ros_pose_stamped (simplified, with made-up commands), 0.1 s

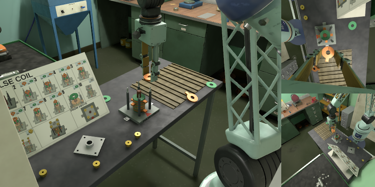R 525 -322 169, 0 -2 -100, 90 -44 1, 56. Base. Camera 57 509 693, 44 -71 -55, -85 -53 0
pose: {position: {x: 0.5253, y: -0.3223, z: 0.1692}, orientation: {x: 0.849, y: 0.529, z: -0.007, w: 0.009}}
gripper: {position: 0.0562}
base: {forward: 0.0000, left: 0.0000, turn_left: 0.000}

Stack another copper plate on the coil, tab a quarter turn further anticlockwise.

pose: {position: {x: 0.5299, y: -0.2806, z: 0.1682}, orientation: {x: 0.812, y: 0.583, z: -0.002, w: 0.001}}
gripper: {position: 0.0462}
base: {forward: -0.0001, left: -0.0001, turn_left: 0.000}
